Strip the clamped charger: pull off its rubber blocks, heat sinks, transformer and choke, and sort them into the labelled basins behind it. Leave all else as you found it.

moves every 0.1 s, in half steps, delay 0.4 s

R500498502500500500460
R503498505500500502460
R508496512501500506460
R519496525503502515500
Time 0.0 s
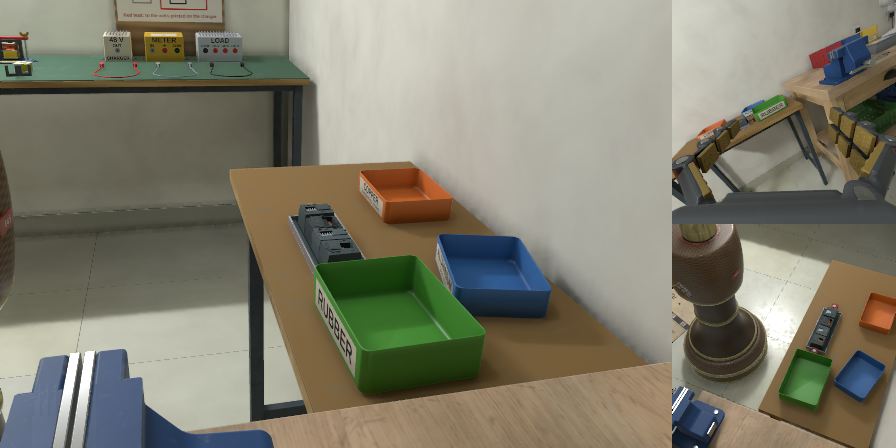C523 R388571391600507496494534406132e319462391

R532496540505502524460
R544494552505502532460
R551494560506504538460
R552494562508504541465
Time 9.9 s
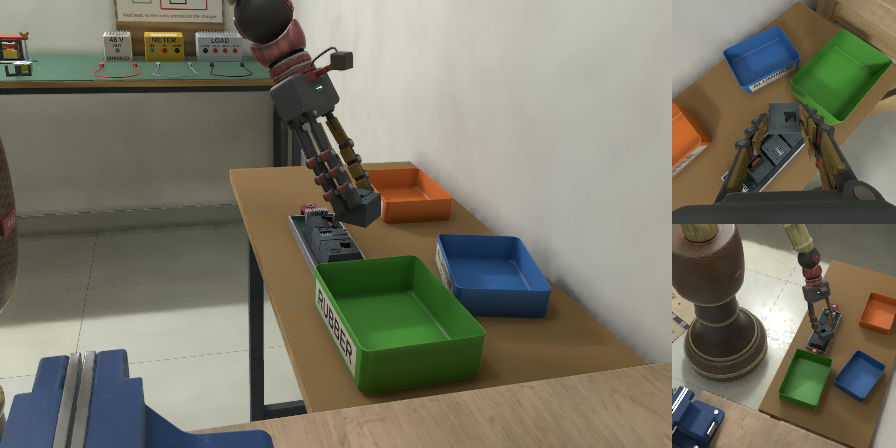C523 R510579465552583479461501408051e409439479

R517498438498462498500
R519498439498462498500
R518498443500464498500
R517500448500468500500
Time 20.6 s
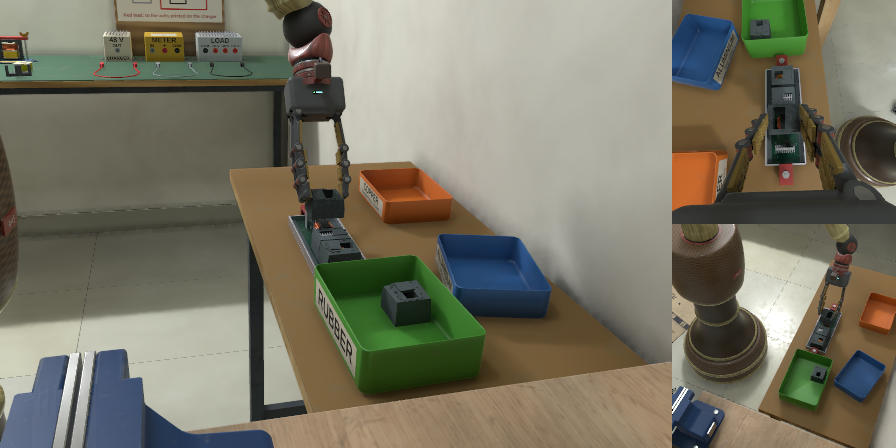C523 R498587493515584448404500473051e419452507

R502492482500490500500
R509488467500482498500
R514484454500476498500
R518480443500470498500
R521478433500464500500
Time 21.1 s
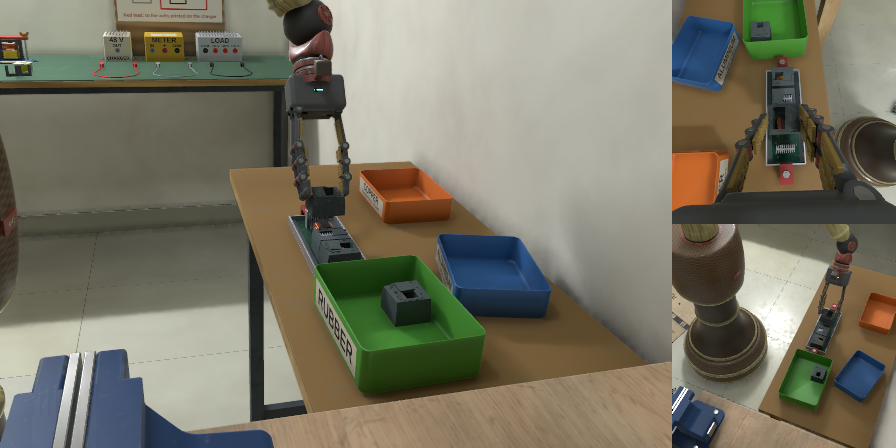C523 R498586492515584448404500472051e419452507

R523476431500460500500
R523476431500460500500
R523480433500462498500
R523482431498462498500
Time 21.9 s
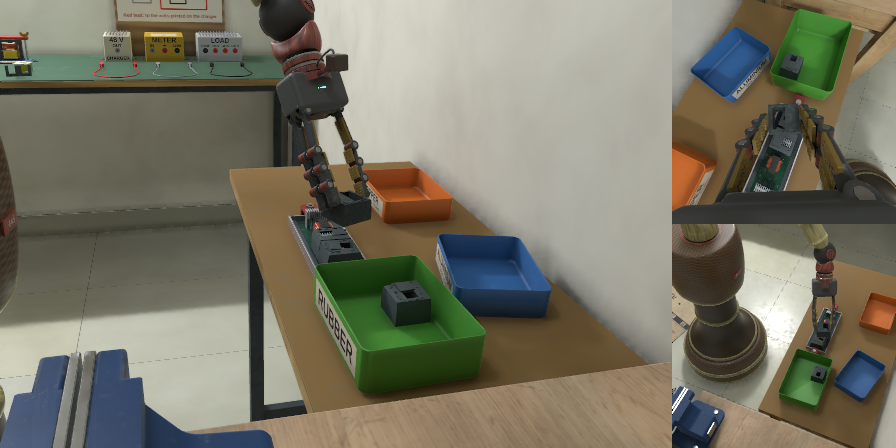C523 R506580470537584460426500433051e414441490

R521490433500460498500
R523490433500462498500
R519492439498464498500
R518494445498468498500
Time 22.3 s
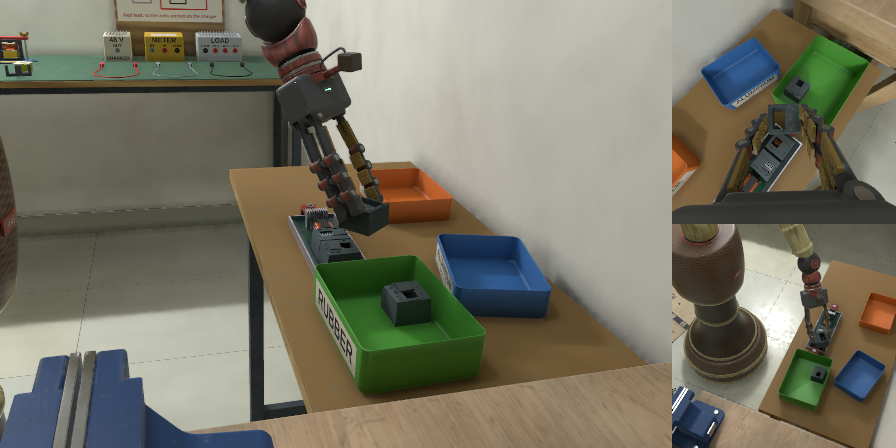C523 R511577456547583471447501415051e412439477

R520496445500468498500
R519498441500466500500
R518502436500462500500
R520498435500462498500
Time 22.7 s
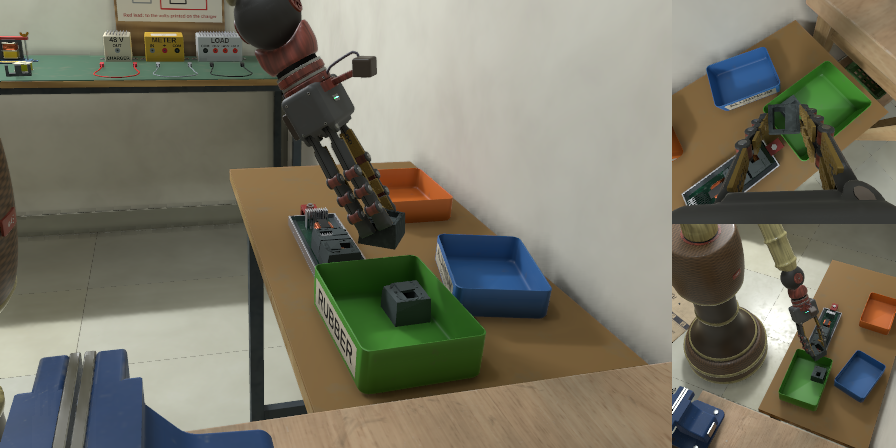C523 R516576442554583485472501404051e412439464

R518500434500462498500
R520500435498462498500
R520520445498466498500
R523550462498474498500
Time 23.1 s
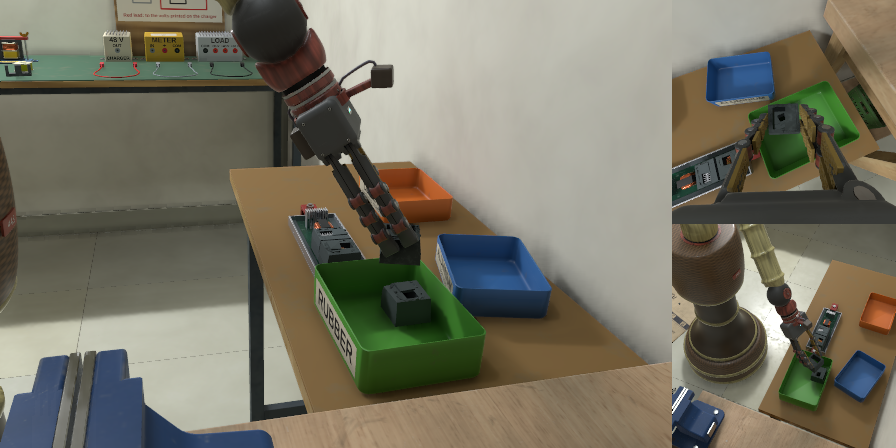C523 R521576430556583499496501400051e414442452

R520572482498484498500
R517576497
R511564506
R507550508
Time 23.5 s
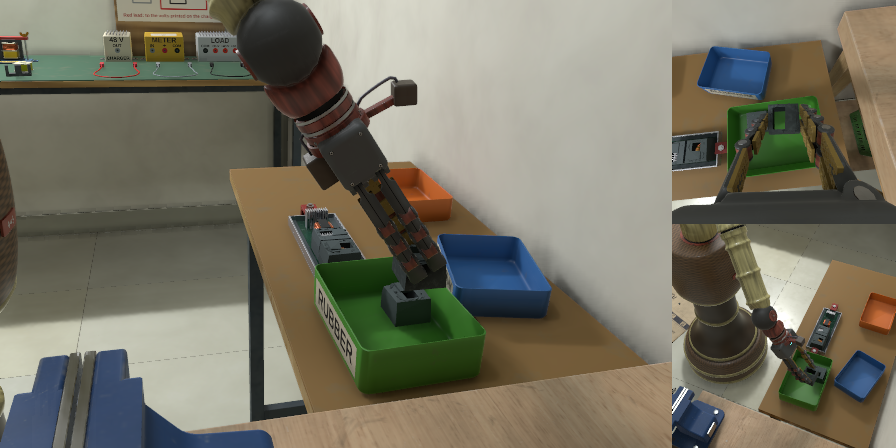C523 R526580415555582515526501403051e417456437

R503534505
R501522504
R500512502500502500510
hold
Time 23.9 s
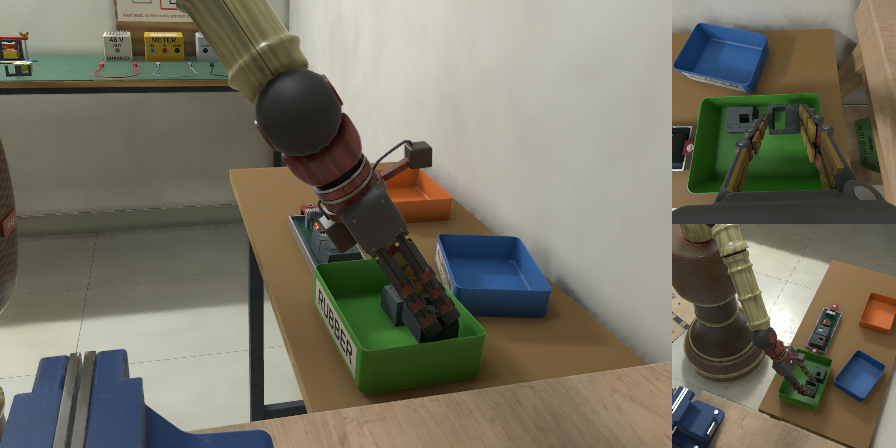C523 R530595414555582517531500405051e423467435

R496498501500500500500
hold
R498496502
hold
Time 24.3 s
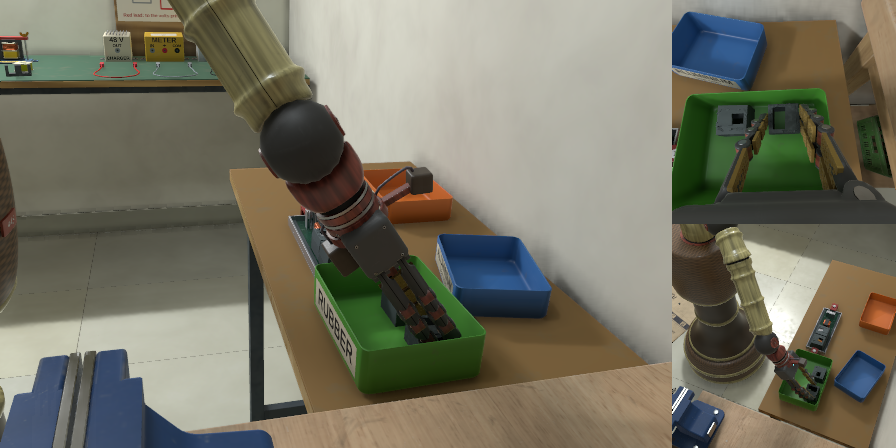C523 R531600414555582517530500405051e424470435

hold
hold
hold
hold
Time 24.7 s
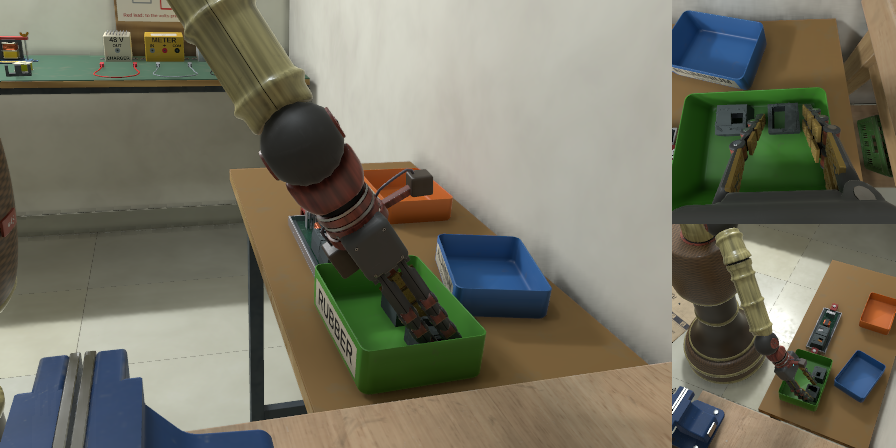C523 R531600414555582517530500405061e424471435

R495496505
R494494507
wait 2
R498498502
R498496502
R496488501
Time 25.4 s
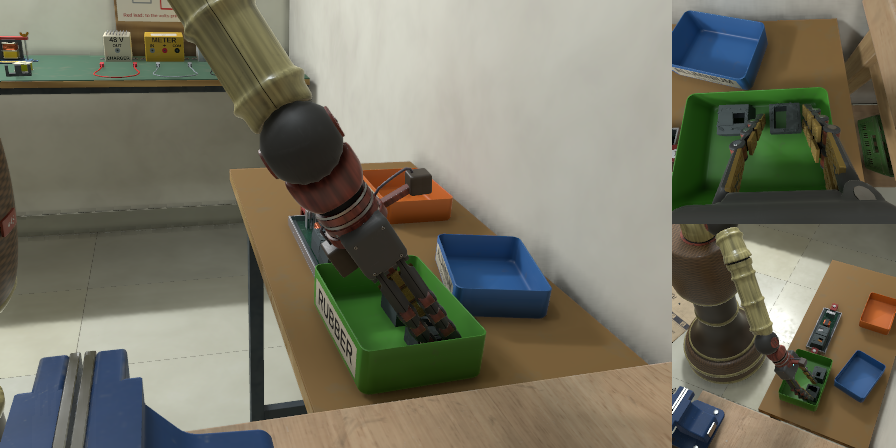C523 R531600415555582517530500405061e424470435

R494474501
R488450499
R484432499
R486442497
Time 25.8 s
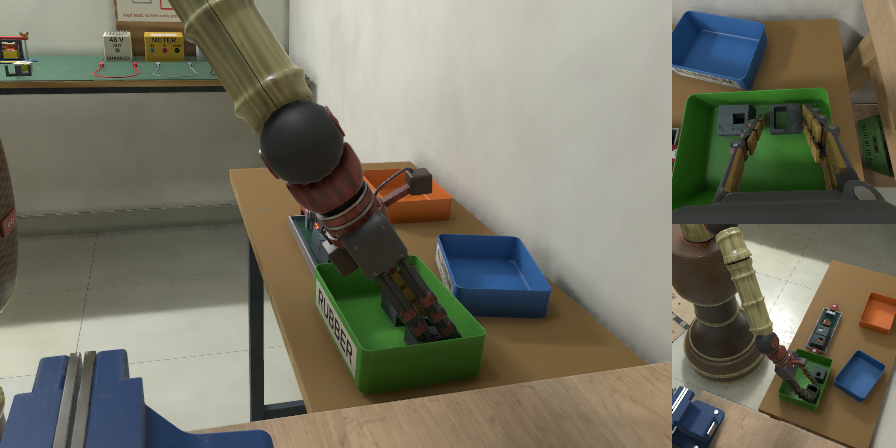C523 R531600415555582517530500405061e424470435

R492472500
hold
hold
hold
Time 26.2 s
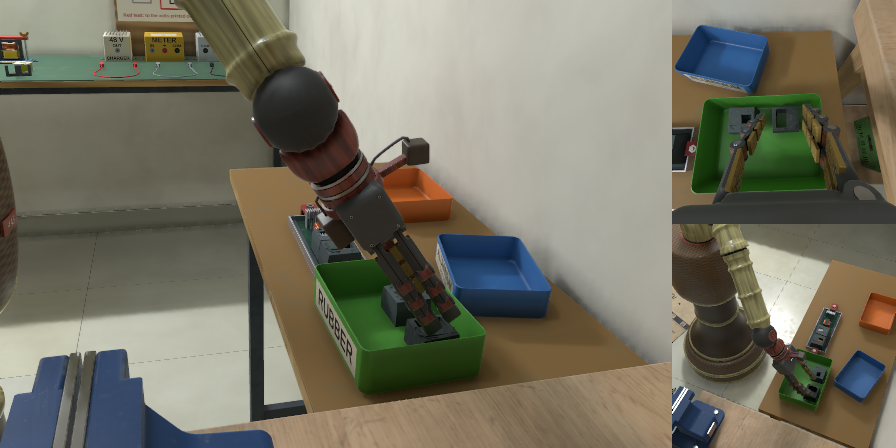C523 R529590414555582517530500405061e421463436

hold
hold
R493484503500502500508
R486446507500506500500
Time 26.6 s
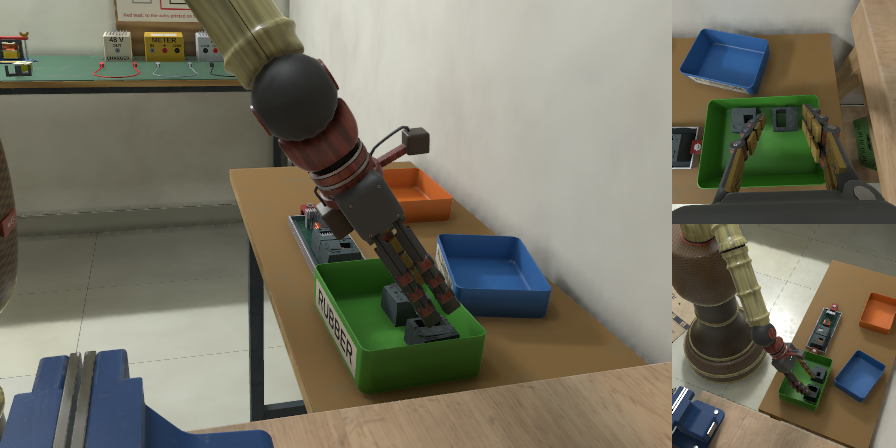C523 R529589414555582517530500405061e420461436

R478418518500512498500
R474432537499524496500
R472468555499534496500
R476490564501538496500
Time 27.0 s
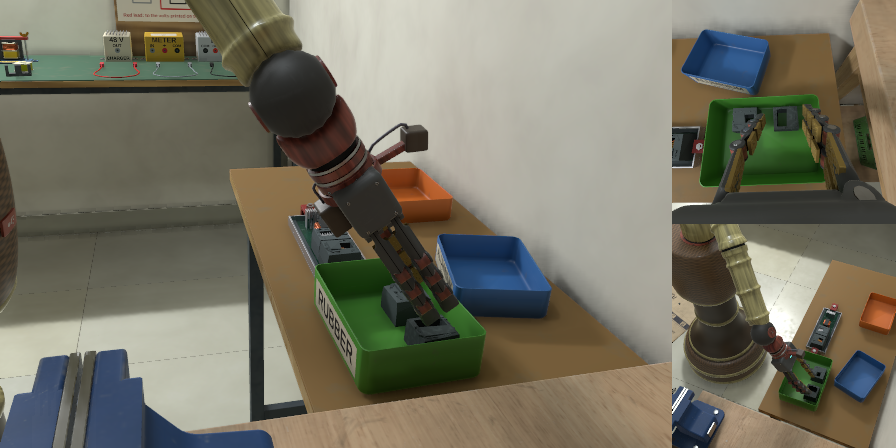C523 R528587414555582517529500404061e420461436

R479494561501540496500
R475496558498540498500
R473494560498540498500
R468496563500540498500
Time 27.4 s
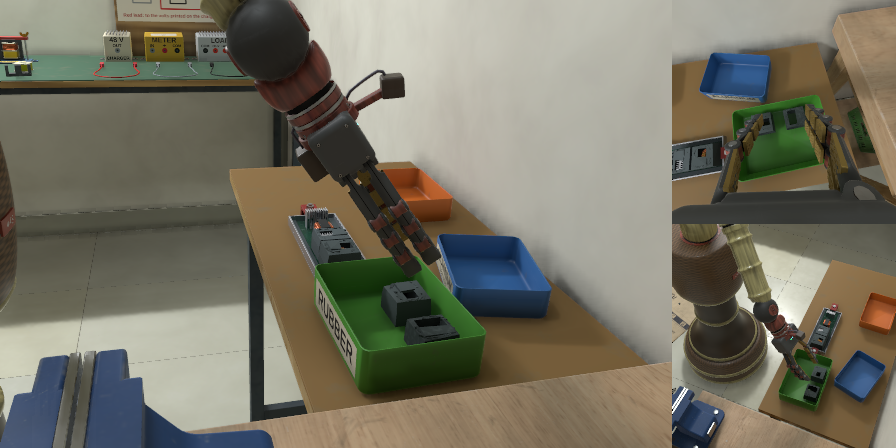C523 R523576422559580506511499401069e414447444

R463502568502542498500e457534575
R457510579502548498500e475522578
R464508580500550498500e491512578
R469504579501550496500e504508575
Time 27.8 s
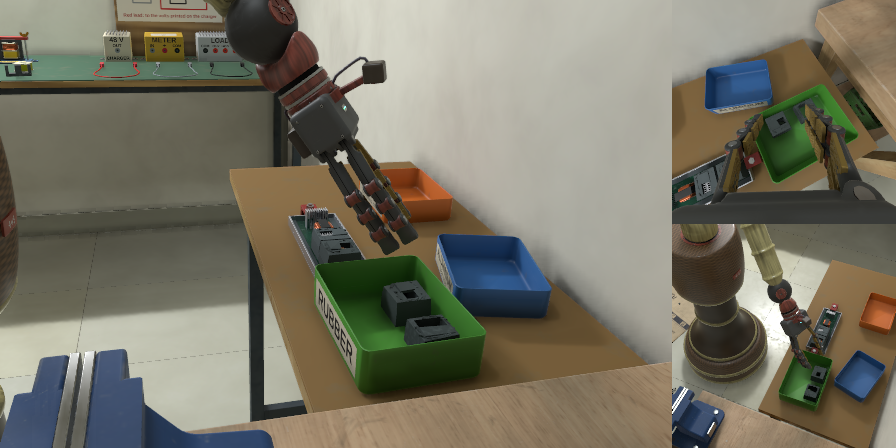C523 R521574433561579490485499401069e411442456

R473504570500544500500
R473508560502540502500
R473512558503540503500
R473510558503540503500
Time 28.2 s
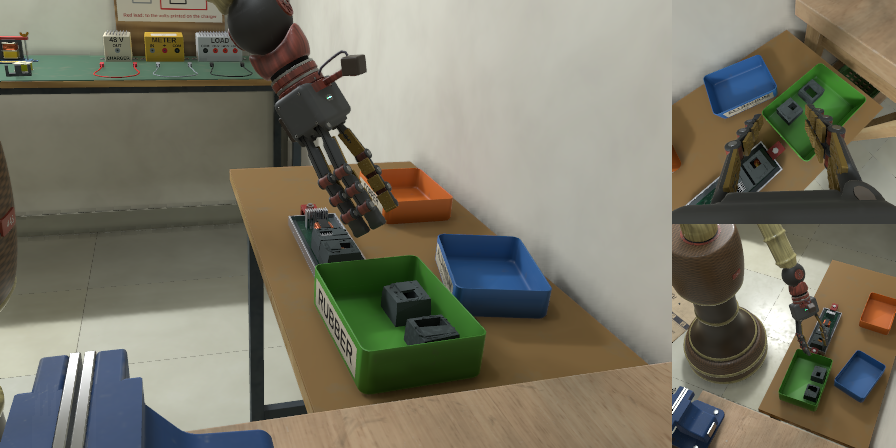C523 R515576447556578474457501410069e404446470

R473510558503538503500
R473512560505538503500
R473514560505538505500
R475514558505538505500
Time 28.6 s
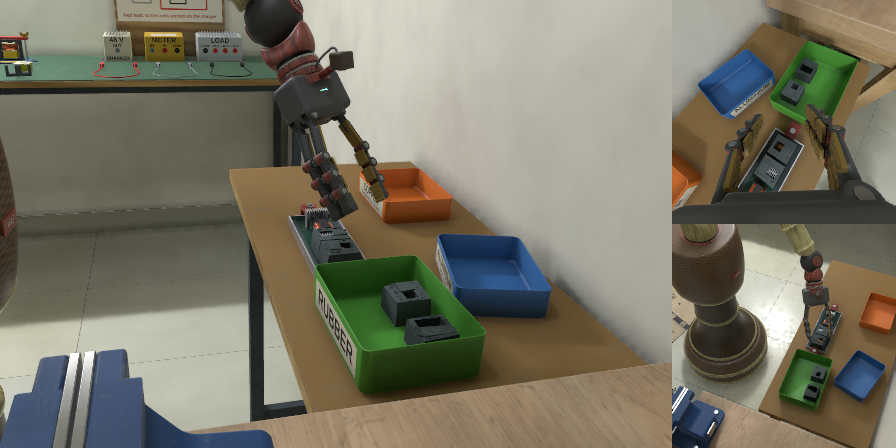C523 R509578461544579458430502429069e407447484

R478514557505538505500
R477522552503536505500
R481532543503532503500
R487550522503522503500
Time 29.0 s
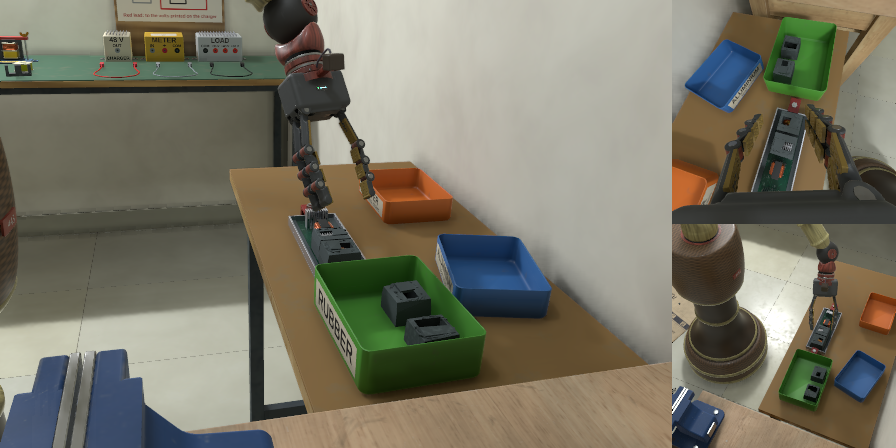C523 R505580472531582451415501448069e410449492

R496560501502510500500
R498558489
R498544489
R499526494
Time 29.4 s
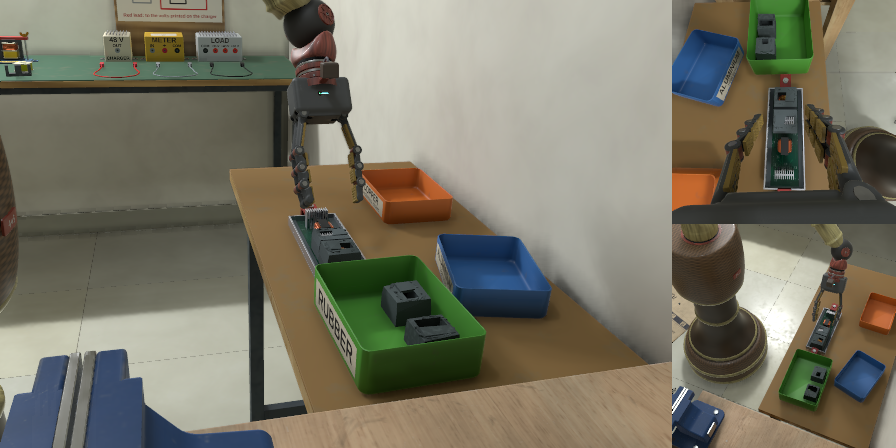C523 R501587482517584448405500470069e414455500

R499512496
R499504496
R498500498
hold
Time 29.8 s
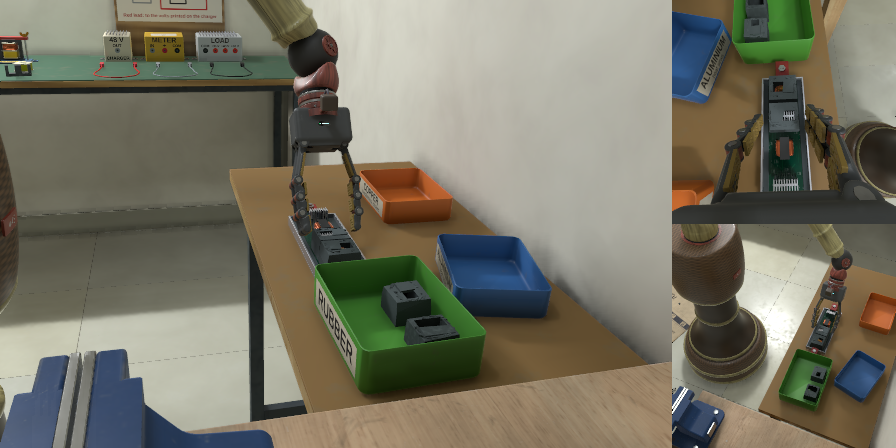C523 R501598481515584447404500472069e419464501

hold
R498496498500502500500
R498496498500502500489
R499496496
R499496494500500500460
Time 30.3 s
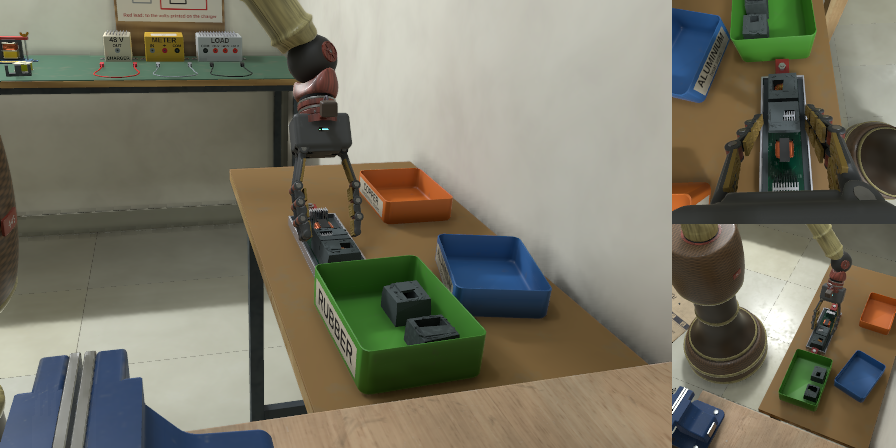C523 R501599481515584448404500472069e420465500

R499496494500500500460
R499496496500500500460
R499496496500500500460
R498496498500500500460
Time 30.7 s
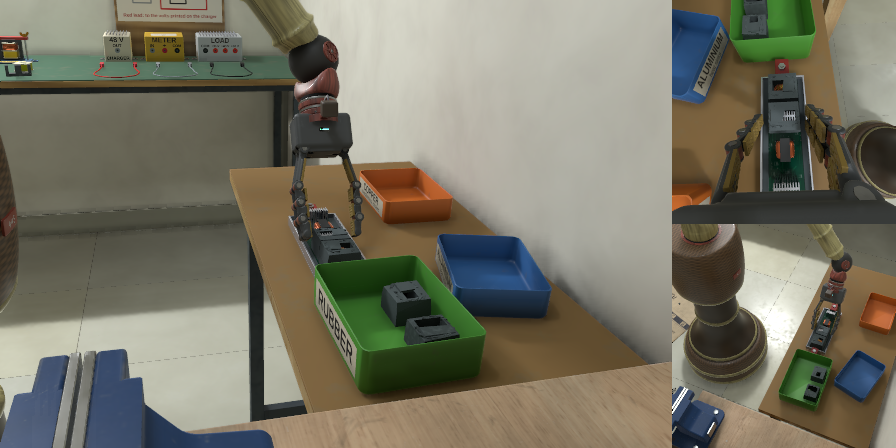C523 R501599481515584447404500473069e420466500

R497498497500500500460
R498498498502500500490
R498498498502500500490
R498498498500500498490
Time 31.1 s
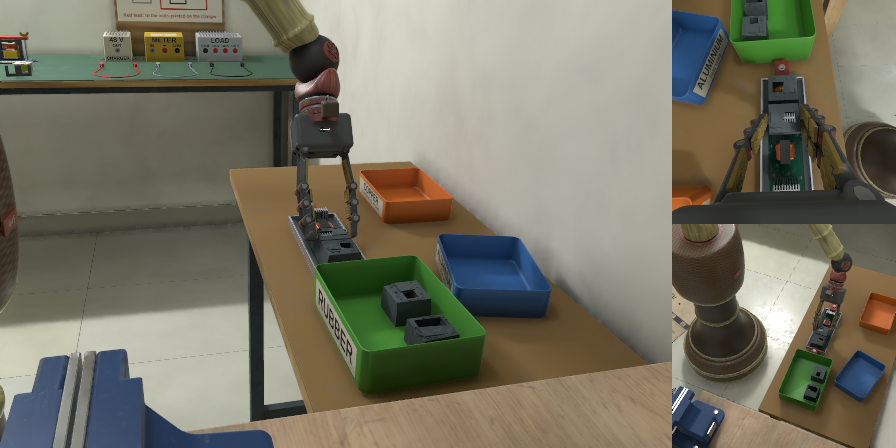C523 R501599480514584447404500473052e420466500

R498492498
R498484498
R498472498
R498460498
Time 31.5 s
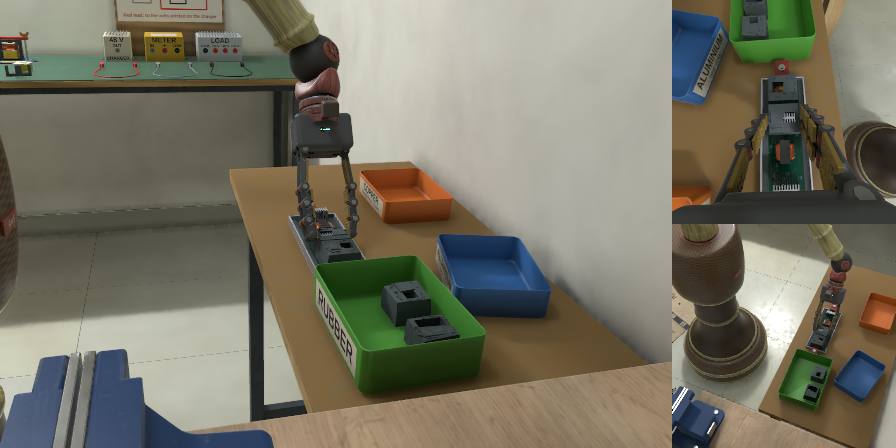C523 R501599480514584448404500473051e420466500

R496456499
R498450500
R500454498
R498466498
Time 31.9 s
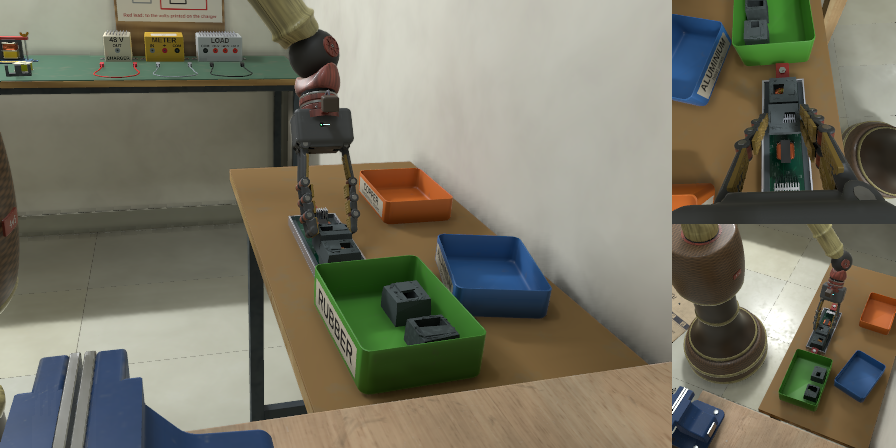C523 R501596480515584448404500473051e419464500

R498482498
R498490498
hold
hold
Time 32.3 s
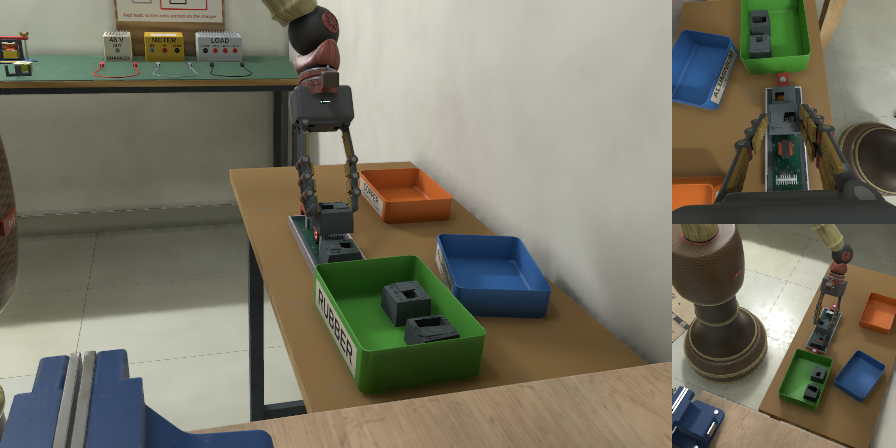C523 R501588480515584448404500473051e416458499

hold
hold
R499496496
R499498494
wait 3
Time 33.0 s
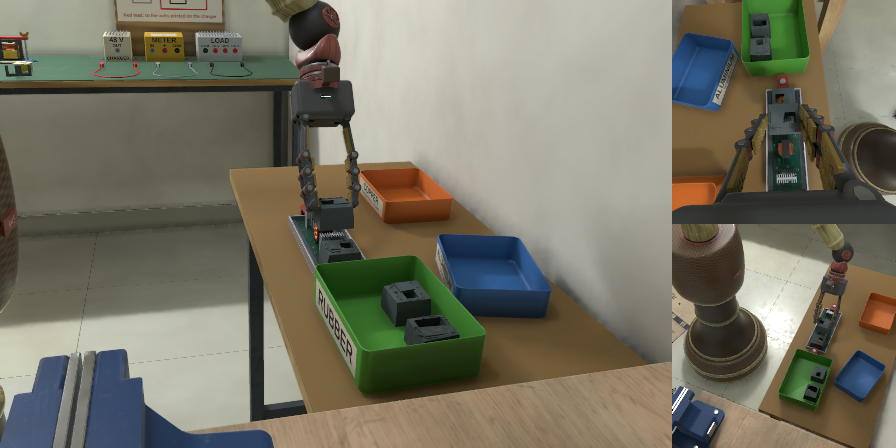C523 R501586480515584447404500473051e416457499

R497494495500496500500
R498492489500490500500
R501486478500482500500
R501484467500476500500
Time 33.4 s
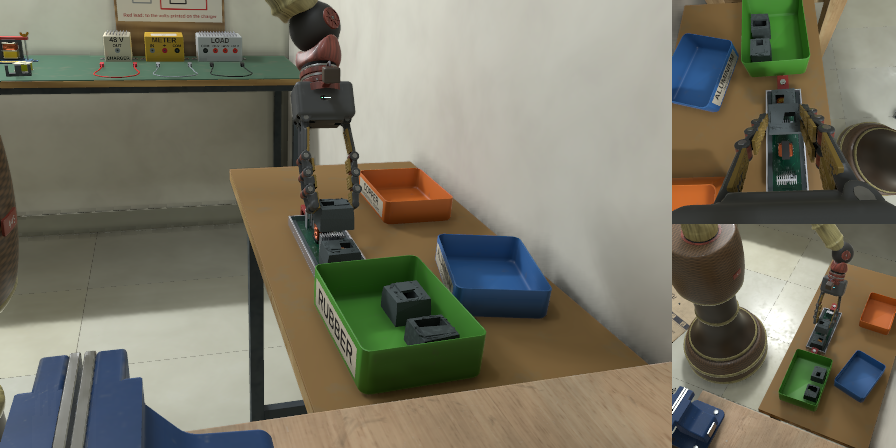C523 R501587480515584447404500473051e416457499

R503480460500468500500
R503478458500464498500
R503476456500462498500
R503478456500462500500
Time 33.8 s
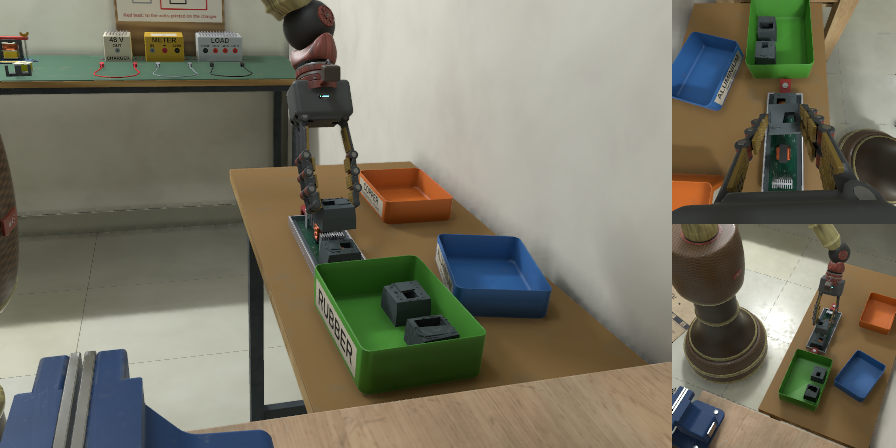C523 R502585477520584449407500464051e414455497

R503480456500462500500
R503482456500462500500
R503482456500462498500
R501484455500462498500
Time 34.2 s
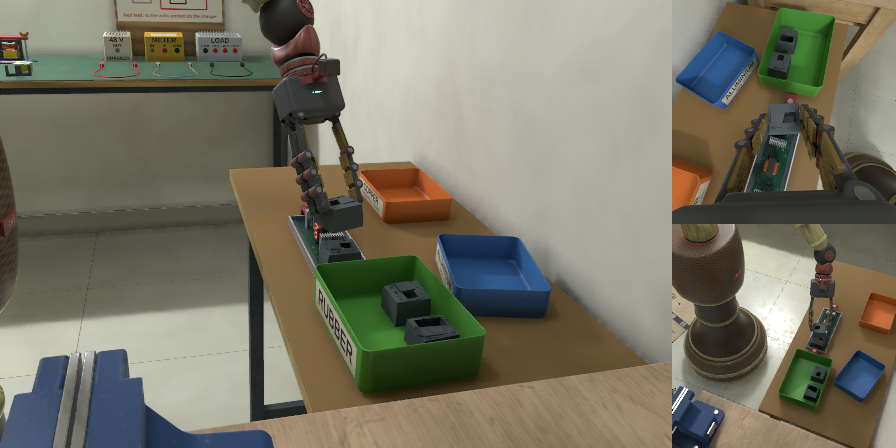C523 R503581468533583456419501442051e409448490

R501484455500462498500
R501486455500462500500
R501490457498462500500
R503492458498460498500
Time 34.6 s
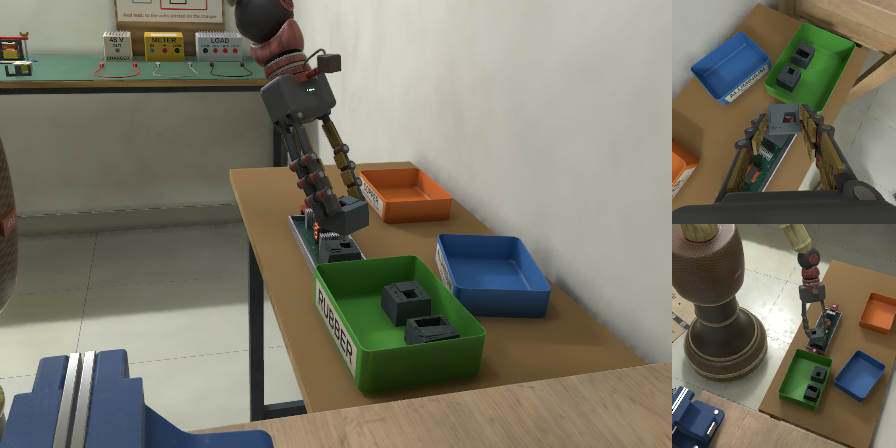C523 R504578458545583468441501419051e403442480

R503492458500460498500
R501492457500462498500
R501498457500462500500
R501500457500462500500
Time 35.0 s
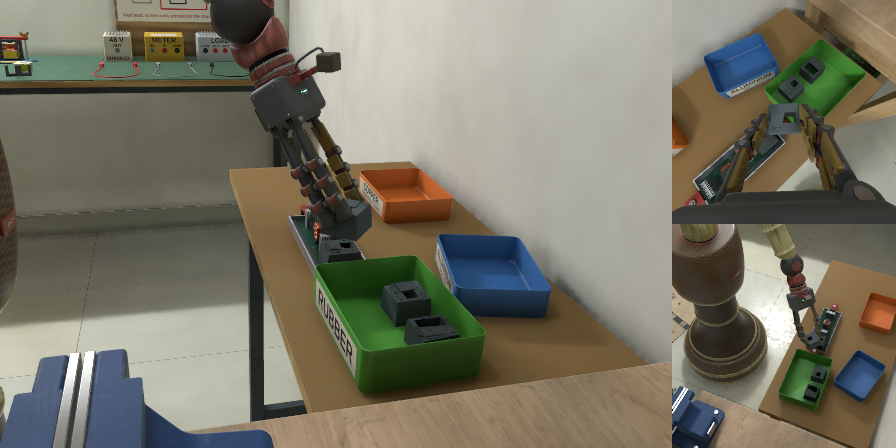C523 R505577450552583479462500407051e401440473

R503500458500462498500
R501500459500462498500
R501498459498462498500
R500504461498464498500
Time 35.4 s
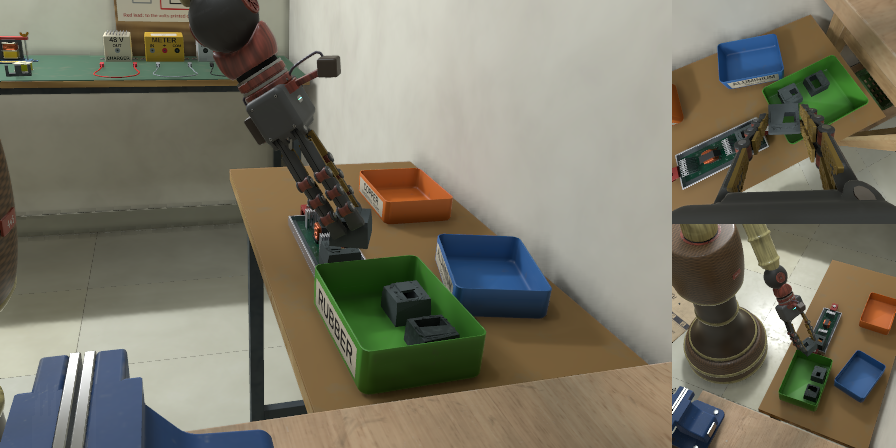C523 R506576441556583495490501401051e401439462

R504534470500470498500
R510564482500478500500
R513578495
R514570503
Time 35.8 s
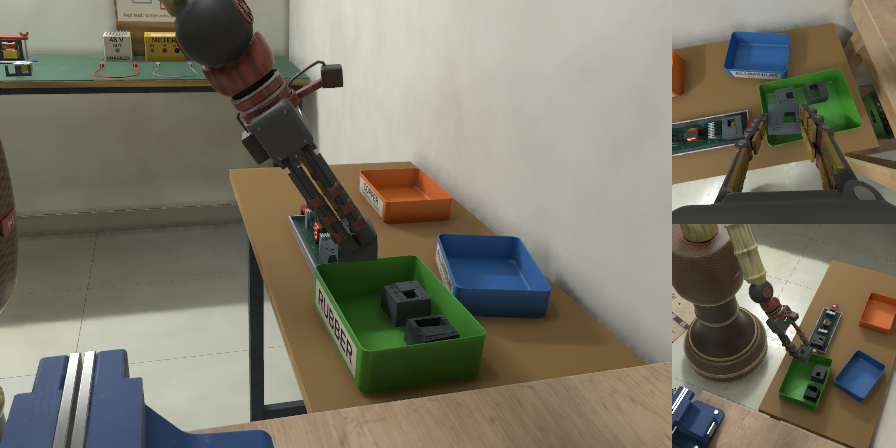C523 R507577432556582510517500401051e403440451

R509556508
R505540505
R502526502
R502516502500500498510
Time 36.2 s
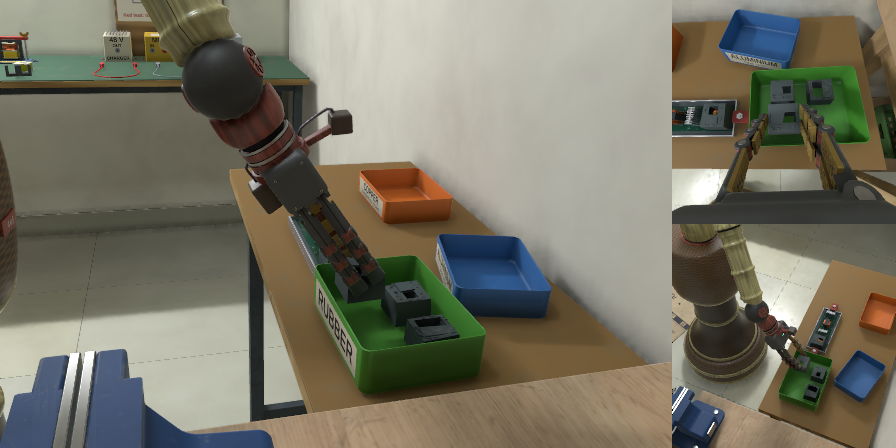C523 R509590429554582518530501405051e410451443

R500506502
hold
hold
hold
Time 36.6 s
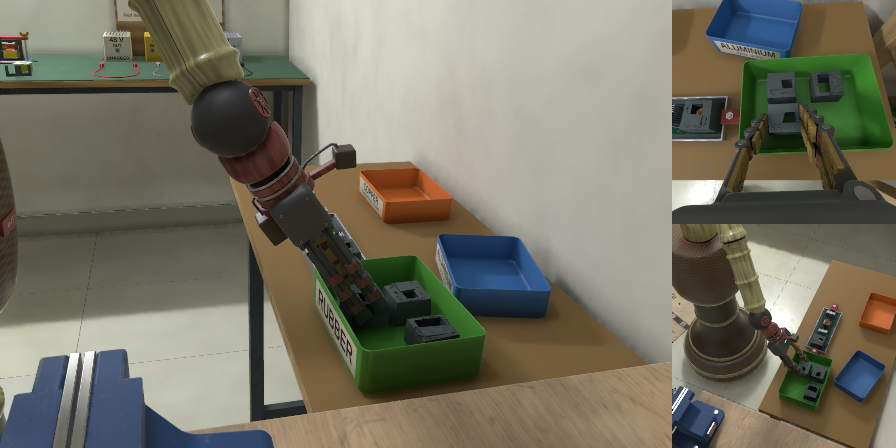C523 R511599429554582517530500405051e413459443

hold
hold
hold
hold
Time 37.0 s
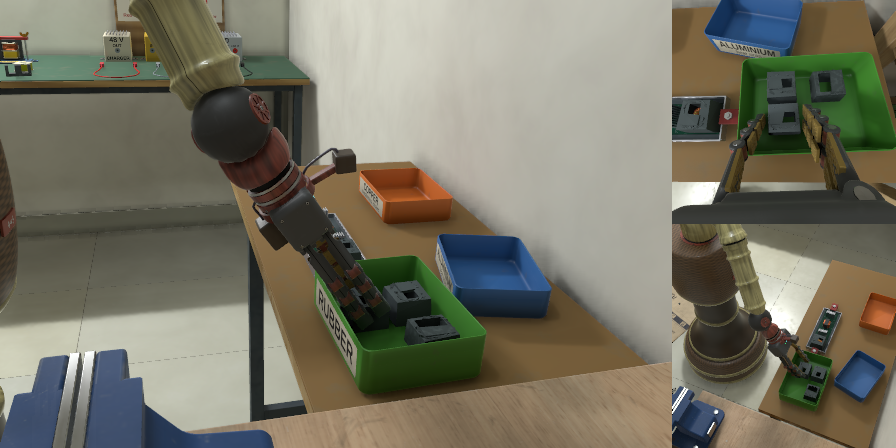C523 R511600429555582518530500405062e414460442

hold
R497496505
hold
R497496505
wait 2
R496486501
R492472500
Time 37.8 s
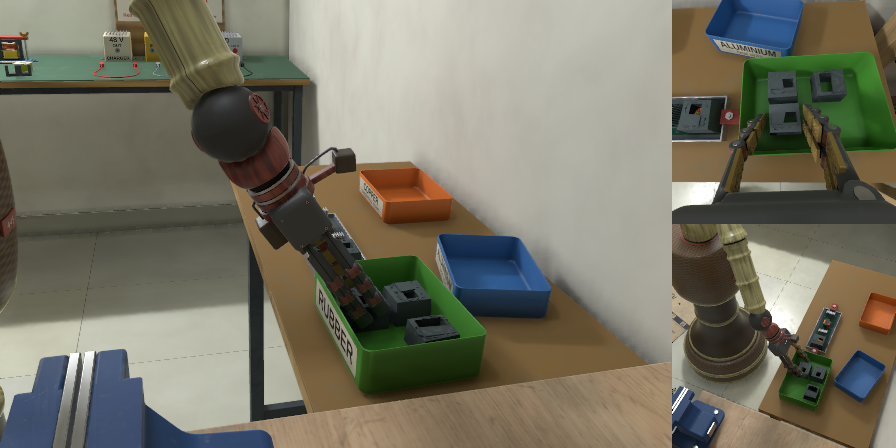C523 R511600430555582518530500405062e414460443

R488446497
R484424497500500500507
R482404500500504500500
R480402508500512502500
R485430521500524502500
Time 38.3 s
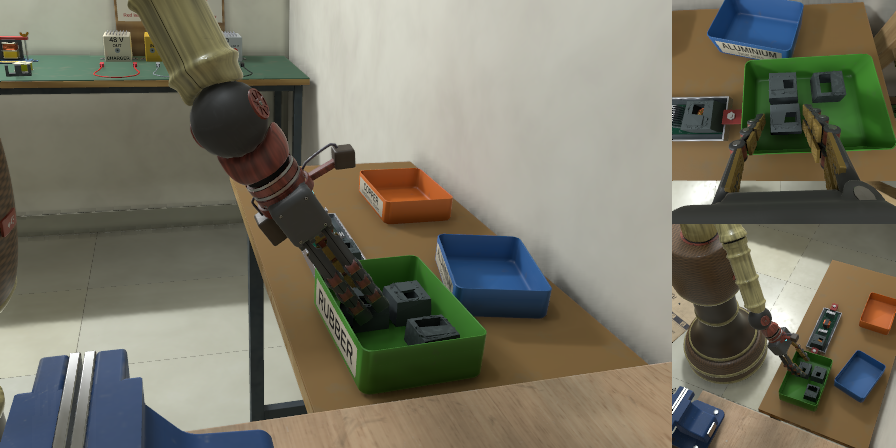C523 R511598430555582518530500405062e413458443

R491466533500532502500
R496492540500538502500
R498494536500540500500
R494494536500540500500
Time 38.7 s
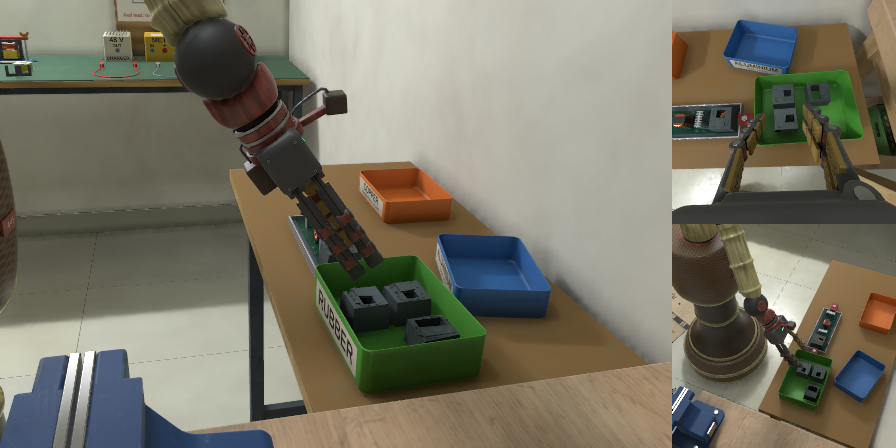C523 R507581430556582515526500403062e406445446

R492494537500538500500
R494494538500538502500
R494498538500538502500
R496500538500538500500
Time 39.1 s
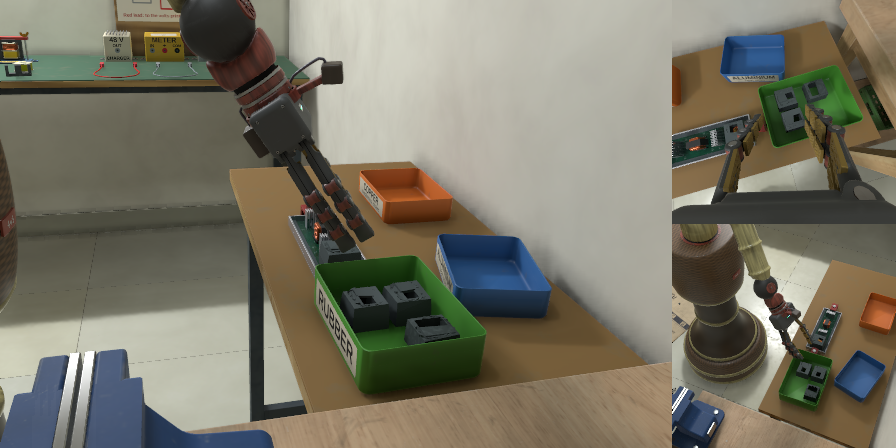C523 R507577436557582501501500400069e403440456

R494500538500538500500
R494500538500540500500
R494502536500540502500
R494506536500538502500
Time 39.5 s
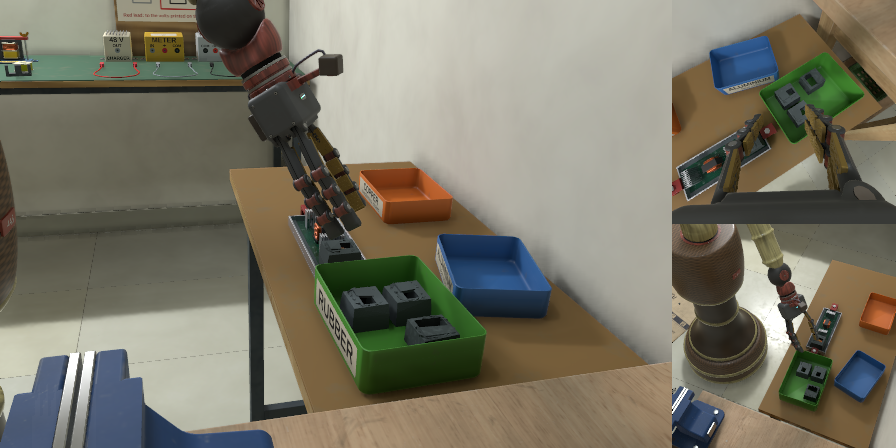C523 R506576444554583485473501404069e401439466

R494506536500538500500
R494506536500538500500
R496506536500538500500
R494510536500538502500
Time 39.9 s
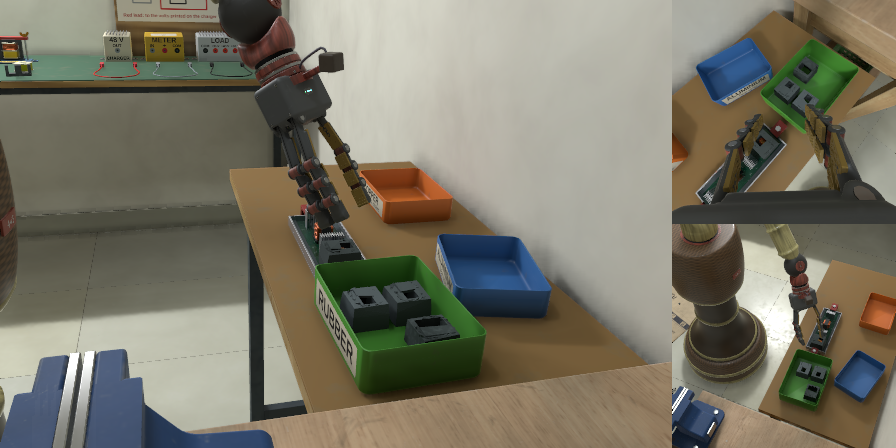C523 R505577451548583471447501415069e403441475

R494512536500538500500
R496510536500538500500
R495512534500538500500
R495516532502538500500
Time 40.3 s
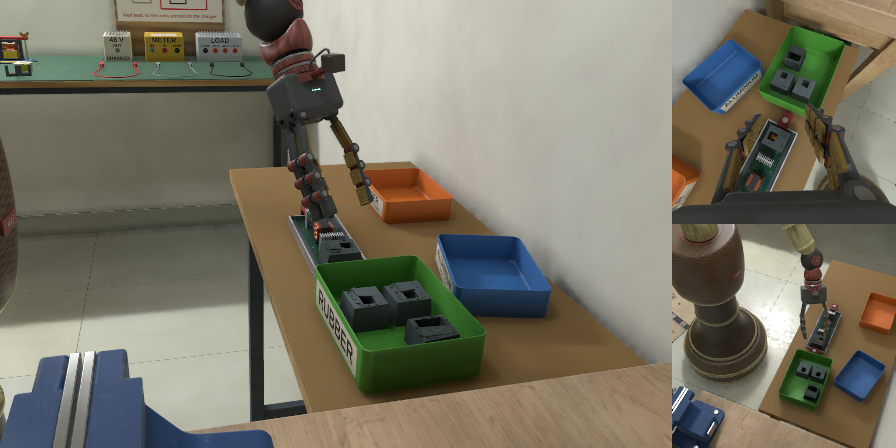C523 R505579459538583459426501433069e407444483

R495528525502534500500
R499546512500522500500
R500562498500512500500
R500560490
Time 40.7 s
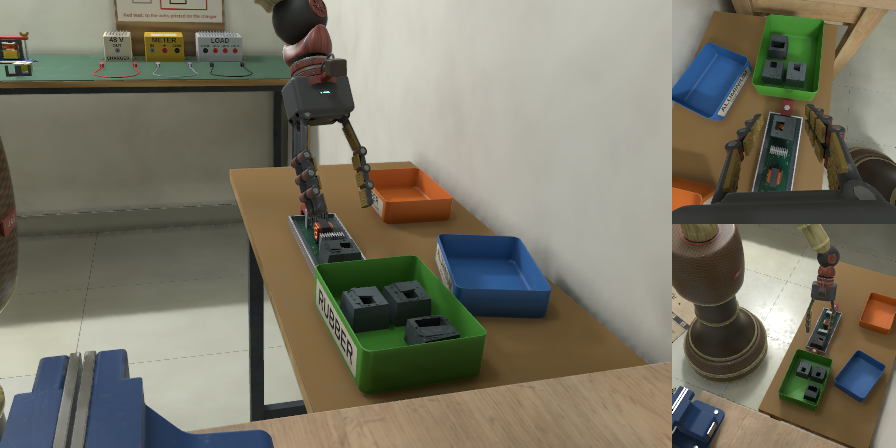C523 R504582466525583451410500456069e413450490

R501544488
R500528492
R497516493
R498504498
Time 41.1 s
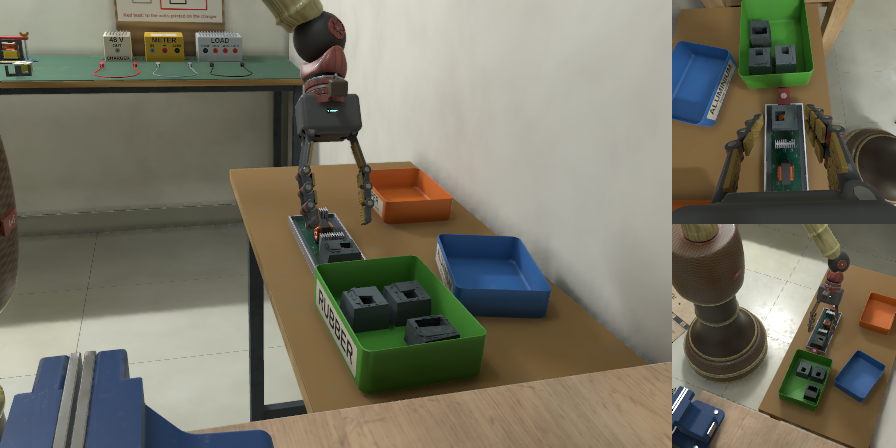C523 R504593470514584447404500473069e420462494

R498500498500500500500
hold
hold
hold
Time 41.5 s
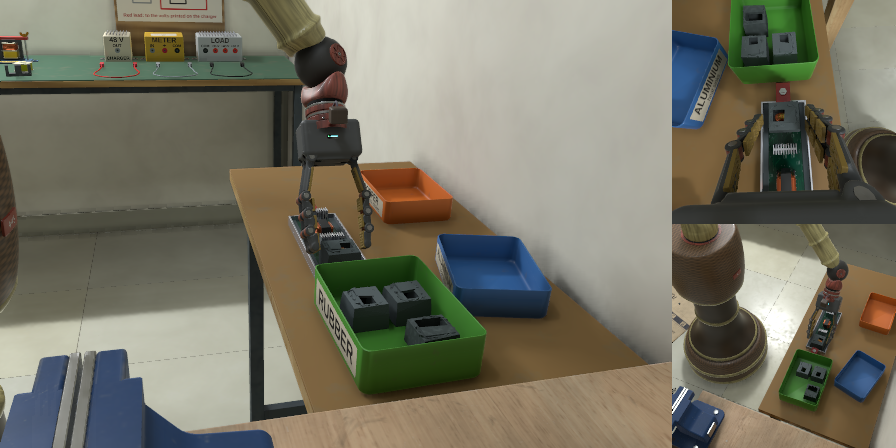C523 R505599468515584448404500473069e422465493

hold
R498496498
R499496496
hold
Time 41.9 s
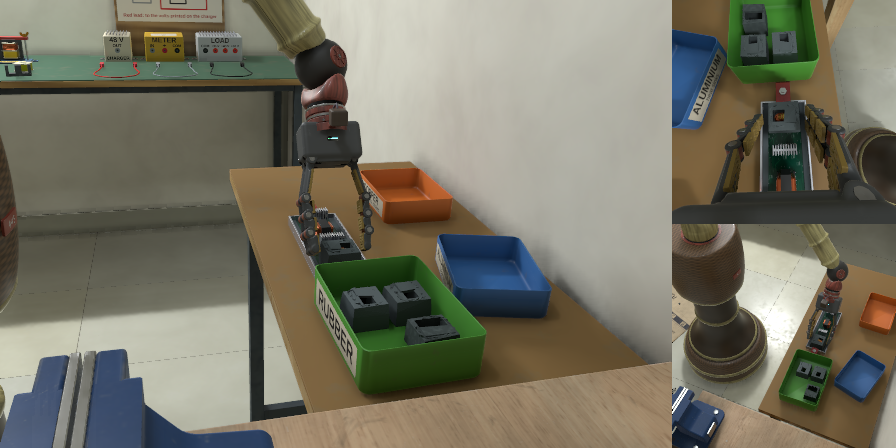C523 R505599468515584448404500473069e422466493

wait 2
R498498498500500500489
R499498496500500500460
R499498496500500500460
R498498498500500500460
hold
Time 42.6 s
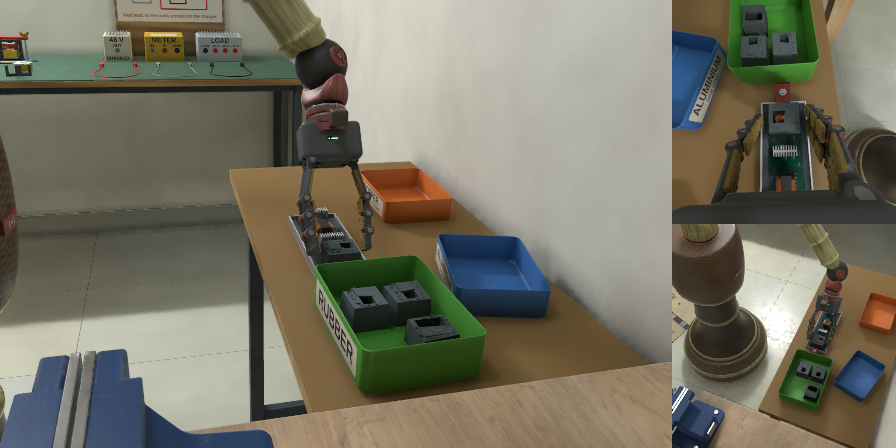C523 R505599468515584448404500473069e422466493

R498496500500500500460
R498496500500500498460
R498496498500500498460
R498496498500500500490
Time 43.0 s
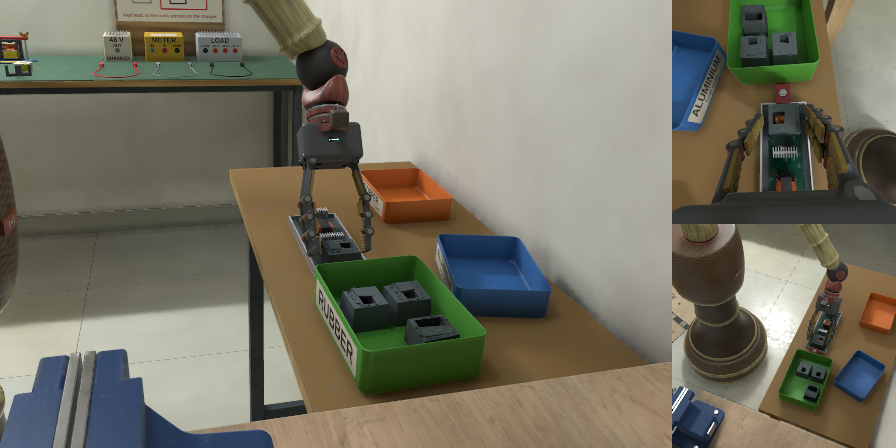C523 R505600468514584447404500473064e422466493

R498496498500500498490
R498496498500500498490
hold
R498488498
